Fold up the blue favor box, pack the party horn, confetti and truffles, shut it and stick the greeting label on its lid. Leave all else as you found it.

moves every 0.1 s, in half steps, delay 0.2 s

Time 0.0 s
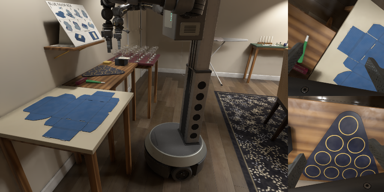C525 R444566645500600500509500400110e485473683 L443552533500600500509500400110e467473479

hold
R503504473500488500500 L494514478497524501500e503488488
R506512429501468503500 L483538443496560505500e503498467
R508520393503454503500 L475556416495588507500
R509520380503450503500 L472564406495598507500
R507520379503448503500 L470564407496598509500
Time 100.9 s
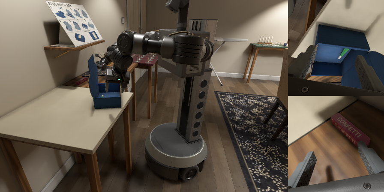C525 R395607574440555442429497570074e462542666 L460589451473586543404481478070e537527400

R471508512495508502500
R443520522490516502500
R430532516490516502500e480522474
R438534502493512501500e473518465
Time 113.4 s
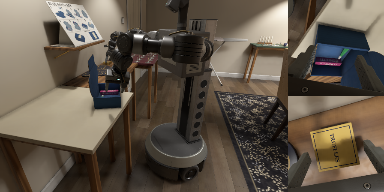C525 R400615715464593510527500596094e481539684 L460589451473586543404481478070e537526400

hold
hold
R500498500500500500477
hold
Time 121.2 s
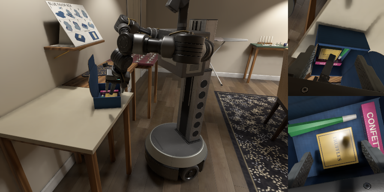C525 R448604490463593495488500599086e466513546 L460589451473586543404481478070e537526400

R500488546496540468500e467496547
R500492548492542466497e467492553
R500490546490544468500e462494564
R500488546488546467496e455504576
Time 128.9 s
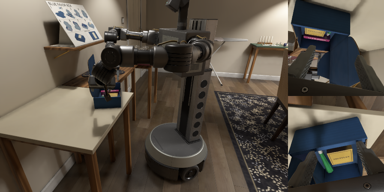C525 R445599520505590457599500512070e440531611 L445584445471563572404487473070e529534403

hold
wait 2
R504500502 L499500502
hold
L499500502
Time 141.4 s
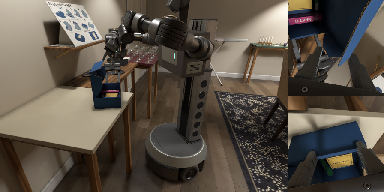C525 R447604520505589455600500509070e440534612 L446559488448576539416446492048e522513414

L429520498491496459508e429464622
L427528498493498460500e429464644
L435522499493498469500e442470643
L459512500496498483500
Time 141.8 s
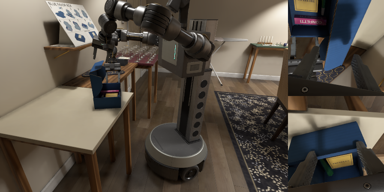C525 R447604519505589455600500509070e440534612 L435558488471590532404472491057e508503435

hold
L496502494
hold
hold
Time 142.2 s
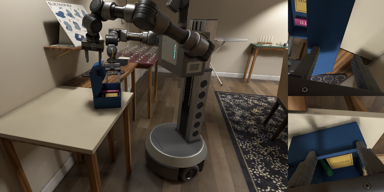C525 R447604520505589454600500509070e440534611 L427560489484594530401486491057e500499454

hold
L496502500
L496502500
hold
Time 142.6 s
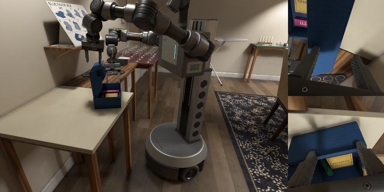C525 R447604520505589455600500509070e440534612 L427560488484594530401486491057e500499454

hold
L496504500
hold
hold
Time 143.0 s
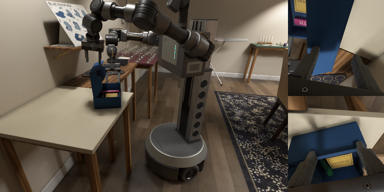C525 R447604520505589455600500509070e440534612 L427560488483594530401486491057e500499454

L498520499
L499544497498500499495
L499558497
L495554496500498500481
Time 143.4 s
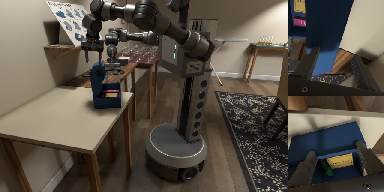C525 R447604520505589455600500509070e440534612 L427561489483594530401486491057e500500454

L495544496
L499534497500500500490
L507526499
L517522501499500502500
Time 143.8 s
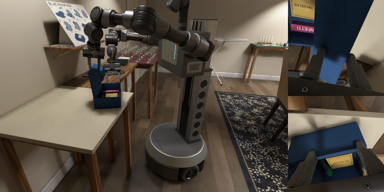C525 R447604520505589455600500509070e440534612 L427570488483594529402486490039e499505450

L530520502499500508500
L540520502499500513500
L549522503499500517500
L553528503499500517505
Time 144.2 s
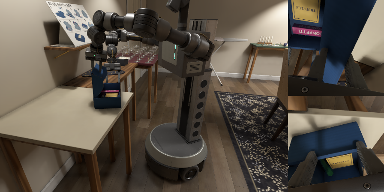C525 R447604520505589455600500510070e440534612 L431574489481594529402484490030e501508444

L555534504498500514500
L550540504499502513508
L544544503500502511500
L538550503500500511503e516526468
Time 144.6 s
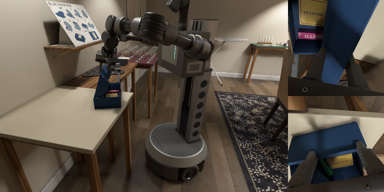C525 R447604520505589455600500510070e440534612 L441578490470591528404472490037e507511430

L533554503499500508500
L525552502500500506500
L515540500500500504500
hold
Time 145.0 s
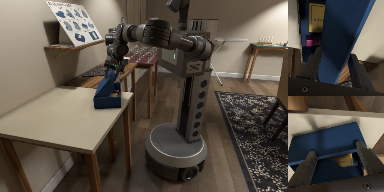C525 R447604520505589455600500510070e440534612 L449586491463589527407464491045e511516423

hold
L496506498
hold
L498510499499500497504
L502524496
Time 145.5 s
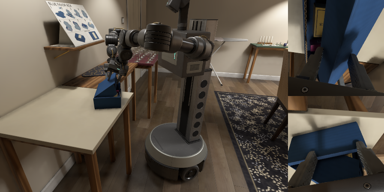C525 R447604520505589455600500510070e440534612 L452591491460588527408461491044e512520421

L504536495499502497511
L503542493
L502536494500502494526
L510522498501500481500
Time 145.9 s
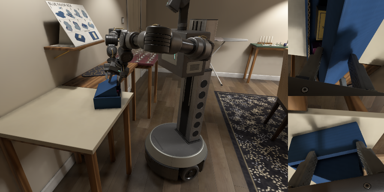C525 R447604520505589455600500510070e440534612 L453594491461588527408462492045e511522421

L515508500503500471535
L519504501503500473500
L519510501501500483513
L519520501
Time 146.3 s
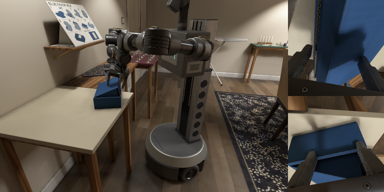C525 R447604520505589455600500510070e440534612 L456598490472592529404474491088e510523422

L515528500
L511532500500500500500
L504532500501500503500e502514494
L503532499501500503500e502512496
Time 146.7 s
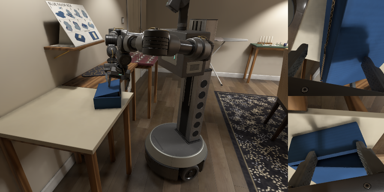C525 R447604520505589455600500510070e440534612 L459601491476593528403478491095e510524422

L500524500e499514497
L498516499500500500500
L498508499
hold
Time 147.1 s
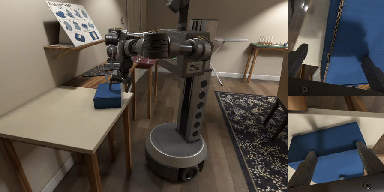C525 R447604520505589455600500510070e440534612 L460606491474592529403476491095e510527421

hold
R500494506 L499478497
R501466513506500502497 L501454492500500500494
R502456536502502505500 L504440476501498503500
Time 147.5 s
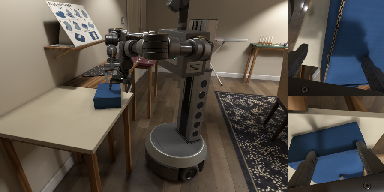C525 R447604520505589455600500510070e440534612 L460606491474592529404475491095e510528421

R505468570502504510497 L510448454500494504485
R504488599503508512500 L512458429501492509500
R499496615503508512496 L511466411502492512490
R495502620505508513500e530492608 L511470401503490514500e587496432
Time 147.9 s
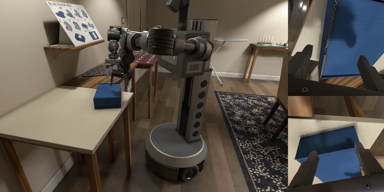C525 R447597529500590457600504508064e441530618 L461596485471591528404473489080e515522417

R490502622505510515496e537494609 L513468397503490514490e594496437
R488502621505510515500e544498607 L516468400501490513500
R484502621505510515496 L513468401501490513491
R481502622506510516500 L512470399501488513500
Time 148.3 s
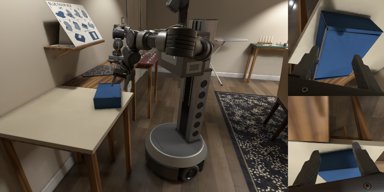C525 R446597553488591459599513501056e447528638 L463589465461588528408464482059e531521404

R480502620506510516495 L512470405503490514500
R483502619508510516500 L510482439501494509500
R482502620508510516496
R481502622508512516500 L498500499
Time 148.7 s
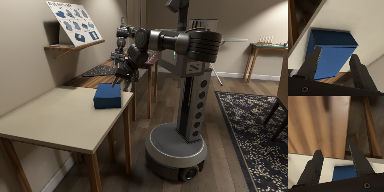C525 R442597577476590463597524495047e458530660 L466583446451583526413456476050e549523395

R482502625508512516495 L497500503500500500500
R487500623507512518500
R493498621509512519495
R496498622509512519500
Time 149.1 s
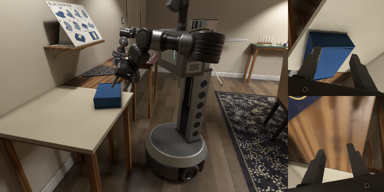C525 R438598601463588470593536490038e474535678 L466583445450583525414456475050e552524394

R498498614510512517500 L500502500
R499500575506508511500
R498500530
hold
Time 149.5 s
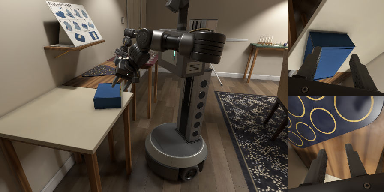C525 R438597624450584479587547485033e496541692 L466583445450583525414456475050e552524394

R499500497
Re498490499 Le502500501
hold
hold
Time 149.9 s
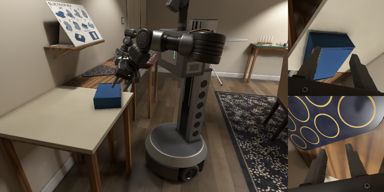C525 R437597626450584480586548485033e500542693 L466583445450583525414456475050e552524394

Re500490500 Le502500501
hold
Re503488499
hold
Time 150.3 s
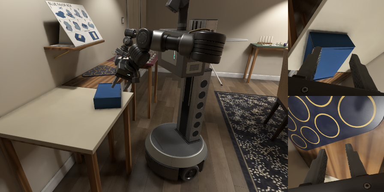C525 R437597626450584480586548485033e500540694 L466583445450583525414456475050e552524394

Re502486501 Le502498501
hold
Re501484498 Le499500502
hold
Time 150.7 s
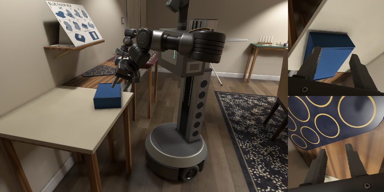C525 R437597626449584480586548485033e500538694 L466583445450583525414456475050e552523394

Re503482499
Re504478500
Re504474500
Re502472496
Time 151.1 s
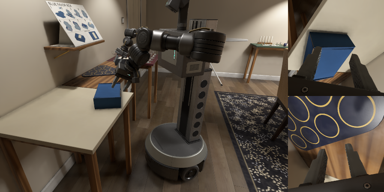C525 R437597626450584480586548485033e500536694 L466583445450583525414456475050e552523394

Re503468497
Re502458494
Re503450493
Re501440487
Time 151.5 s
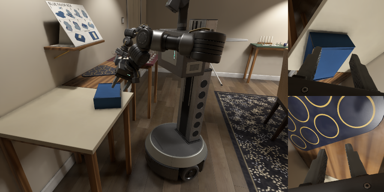C525 R438597626450584480586548485033e501530693 L466583445450583525414456475050e553524394

Re500438485
Re499436482
Re495432476
Re493428471
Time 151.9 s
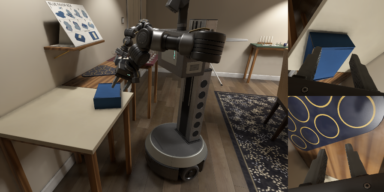C525 R438597626450584480586548485033e501519691 L466583445450583525414456475050e552524394

Re491428466
Re488432462
Re485434459
Re482438455
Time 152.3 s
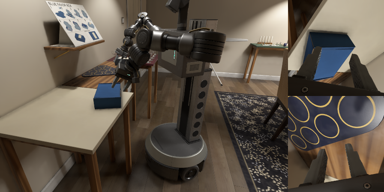C525 R437597626450584480586548485033e499505686 L466583445450583525414456475050e552524394

Re481442453
R501498509499502502497e486450457
R504498547503506508500e523474492
R508496590507510514500e563500531
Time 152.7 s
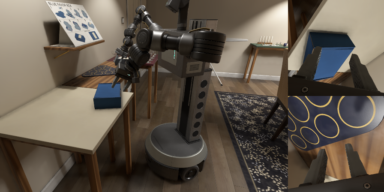C525 R437597626449584480586548485033e496493677 L466583445450583525414456475050e552524394

R515494619512512518500
R521492626513514521500
R527492622514514519500
R532492615514514519500
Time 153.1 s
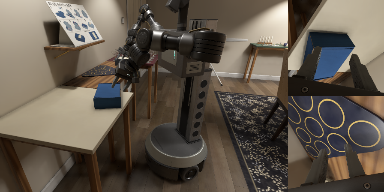C525 R439596644441579488580557482030e505490679 L466583445450583525414456475050e553524394

R539490618516516520500
R547490615516516520500e584510516
R552490613516516518500
R557488611518516519500e579510507
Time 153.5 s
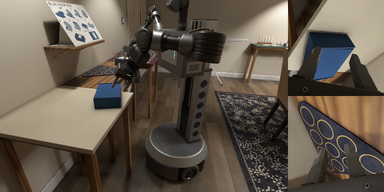C525 R446594667430571501570569481030e524492686 L466583445450583525414456475050e553524394

R562486604518516519500e582516506
R568484600518516519500e592522504
R576484599520516519500e599530502
R573486589518516519500
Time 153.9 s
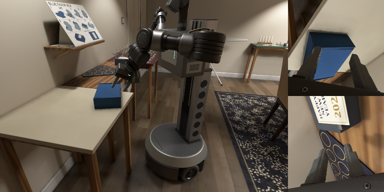C525 R457592688422561517558579483030e540494687 L466583445450583525414456475050e553524394

R550490558512512512500
R520496524
R501500503
hold
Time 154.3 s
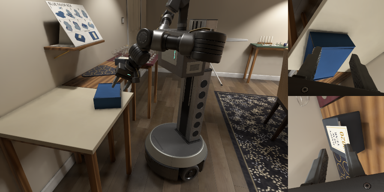C525 R469589703419550530548587486030e557500687 L467583445450583525414456475050e552524394

hold
hold
hold
L503498499
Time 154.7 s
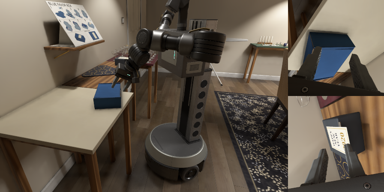C525 R469589703419550530548587486030e558500687 L466583445450583525414456475050e553524394

L504496500
hold
hold
hold
R490526498501494509500
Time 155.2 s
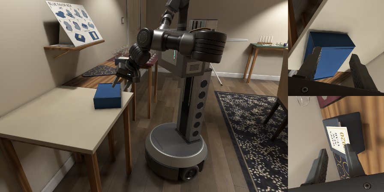C525 R469589703419550530548587486030e558500687 L467582445450583525414456475050e553523394

R480552496501490518500
R474564495501490522500
R472556499501492518500
R470536500500494511500
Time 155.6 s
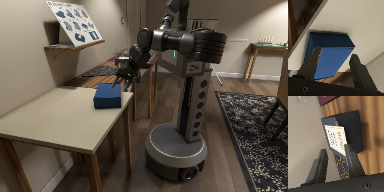C525 R467594703415545527544589488030e559509691 L467582445450583525414456475050e553523394

R467516501500498504496
R467504506
R469502507
R480502507
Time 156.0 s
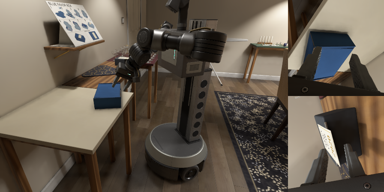C525 R461602703410537524536593490027e557524696 L467582445450583525414456475050e553523394

R492500503 L500500500
hold
R503498499500500500474
hold
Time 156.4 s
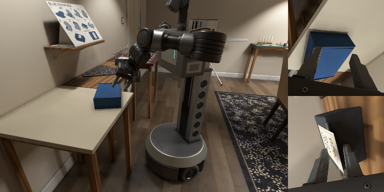C525 R457602704410538524536593490026e554525697 L467582445450583525414456475050e553523394

R500500500
hold
hold
R500504500
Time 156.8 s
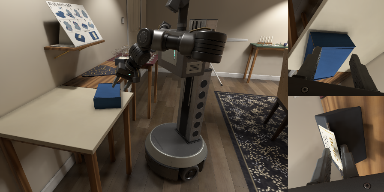C525 R457602704410538524536593490011e554525697 L467582445450583525414456475050e553523394

R502508501
R503492499
R503470499
R505452498
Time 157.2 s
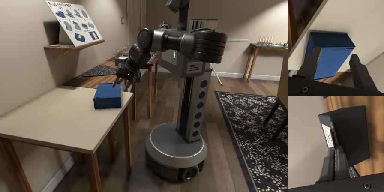C525 R457600704410535524534594491001e554525697 L467582445450583525414456475050e553523394

R505442498
R502442496
R493446497
R472458488
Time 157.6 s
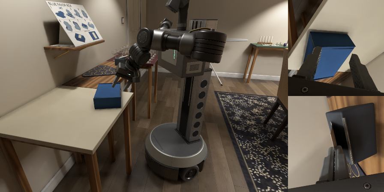C525 R457593704410537524536593490000e556516694 L467582445450583525414456475050e553523394

R450474475501498498500
R431488458
R421496450499498497500
R418500442499498497500
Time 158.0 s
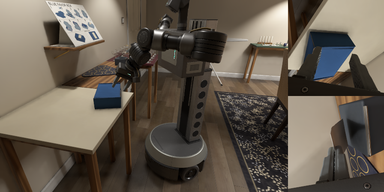C525 R453584701411538524537593490000e554509692 L467582445450583525414456475050e553523394

R420500438500496496500
R427502432500496496500
R430502429500496496500
R434504425500496496500
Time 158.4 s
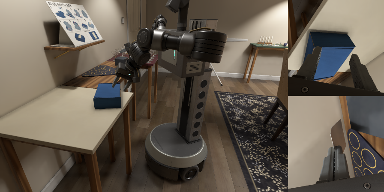C525 R437584690411540522539592491000e540510695 L467582445450583525414456475050e553523394

R436506419500496496500
R443508418500496494500
R447506415500496494500
R451506410499496493500
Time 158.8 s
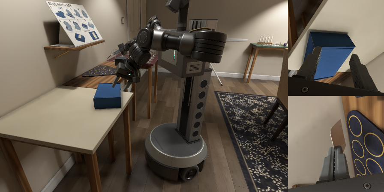C525 R423585675412543520542590492000e525514696 L467582445450583525414456475050e553523394

R456506408499496493500
R462508410499496493500
R466506416500496494500
R476504444
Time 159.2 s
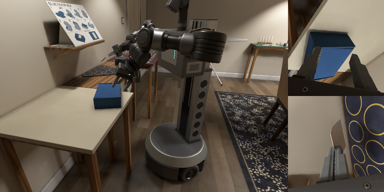C525 R414586658413547517546588492000e510523695 L467582445450583525414456475050e553523394

R489500476
R499500497
hold
hold
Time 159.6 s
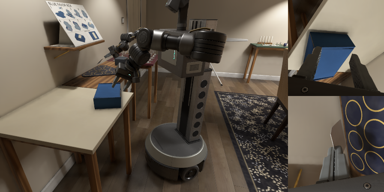C525 R408587646414549515549587493000e497538692 L467582445450583525414456475050e553523394

R492504468499498497500
R481506436498498495500e410594451
R478506428500498496500e397580441
R481500447502498496500e421524450
